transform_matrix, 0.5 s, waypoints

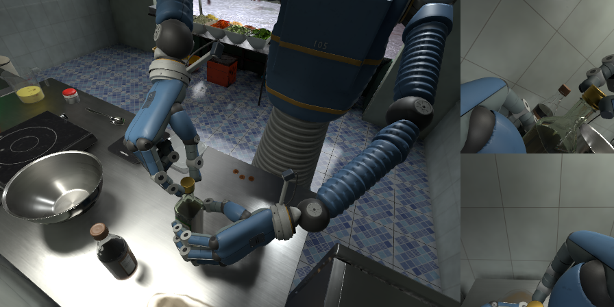R 919 -101 294, 10 51 -85, 98 -20 -1, 11, tips 26 48 197, 29 100 199, 12 71 102, -19 68 91. L 920 -92 145, -6 -94 -34, -100 7 -1, 55, tips 26 -36 197, 37 -117 200, 8 -118 199, -22 -117 194. Camera 1167 117 708, -64 -30 -71, -48 88 7
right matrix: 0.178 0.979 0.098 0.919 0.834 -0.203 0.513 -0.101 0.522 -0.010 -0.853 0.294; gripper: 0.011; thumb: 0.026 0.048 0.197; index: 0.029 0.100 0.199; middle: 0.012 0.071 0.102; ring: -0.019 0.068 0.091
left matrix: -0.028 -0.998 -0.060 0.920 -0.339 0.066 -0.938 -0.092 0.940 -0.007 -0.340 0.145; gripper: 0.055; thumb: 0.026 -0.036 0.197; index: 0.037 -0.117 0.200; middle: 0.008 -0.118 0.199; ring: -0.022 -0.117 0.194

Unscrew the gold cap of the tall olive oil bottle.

right matrix: -0.090 0.994 -0.066 0.922 0.842 0.111 0.528 -0.105 0.532 -0.008 -0.847 0.294; gripper: 0.000; thumb: 0.028 0.066 0.192; index: 0.031 0.081 0.194; middle: 0.011 0.071 0.102
left matrix: -0.025 -0.997 -0.072 0.920 -0.344 0.076 -0.936 -0.093 0.939 0.001 -0.345 0.144; gripper: 0.041; thumb: 0.028 -0.071 0.188; index: 0.036 -0.095 0.195; middle: 0.007 -0.108 0.197; ring: -0.022 -0.113 0.193
